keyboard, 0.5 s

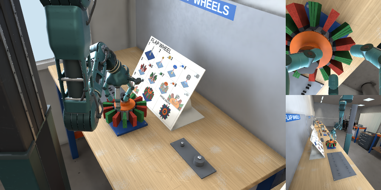R -98 623 870, 0 100 -1, -85 -1 -53, 56, tips 0 -29 150, 35 20 152, -35 20 153. Base. Camera 765, 0 56 83, 100 0 0

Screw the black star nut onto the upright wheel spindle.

> d12 w3 z10 thumb 0 -5 1
